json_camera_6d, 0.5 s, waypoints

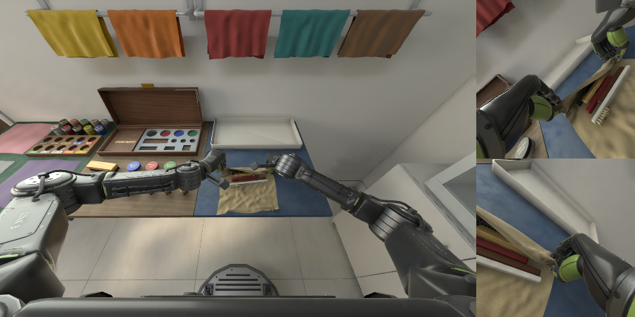R 143 56 720, 0 59 81, 0 -81 59, 6, tips 15 38 122, 21 61 125, 4 58 124, -13 56 122, -28 58 109. L -65 35 673, 14 35 93, -36 89 -28, 0, tips 15 -38 125, 21 -49 125, 4 -46 125, -13 -47 122, -28 -48 109. Base. Head 0 49. Camera 1405, 0 -66 -75
{"right": {"position": [0.143, 0.056, 0.720], "rotation": [-1.000, 0.001, -0.001, -0.001, -0.806, 0.592], "gripper": 0.006, "thumb": [0.015, 0.038, 0.122], "index": [0.021, 0.061, 0.125], "middle": [0.004, 0.058, 0.124], "ring": [-0.013, 0.056, 0.122], "little": [-0.028, 0.058, 0.109]}, "left": {"position": [-0.065, 0.035, 0.673], "rotation": [0.924, 0.291, -0.249, -0.357, 0.890, -0.285], "gripper": 0.000, "thumb": [0.015, -0.038, 0.125], "index": [0.021, -0.049, 0.125], "middle": [0.004, -0.046, 0.125], "ring": [-0.013, -0.047, 0.122], "little": [-0.028, -0.048, 0.109]}, "base": [0.000, 0.000, 0.000], "head": [0.002, 0.850]}

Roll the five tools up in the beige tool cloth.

{"right": {"position": [0.143, 0.051, 0.714], "rotation": [-1.000, 0.002, -0.001, -0.002, -0.808, 0.589], "gripper": 0.000, "thumb": [0.017, 0.053, 0.117], "index": [0.020, 0.049, 0.122], "middle": [0.004, 0.055, 0.123], "ring": [-0.013, 0.054, 0.122], "little": [-0.028, 0.056, 0.109]}, "left": {"position": [-0.066, 0.035, 0.672], "rotation": [0.924, 0.291, -0.248, -0.357, 0.890, -0.285], "gripper": 0.000, "thumb": [0.017, -0.060, 0.116], "index": [0.020, -0.037, 0.120], "middle": [0.004, -0.042, 0.123], "ring": [-0.013, -0.048, 0.122], "little": [-0.028, -0.049, 0.109]}, "base": [0.000, 0.000, 0.000], "head": [0.002, 0.850]}
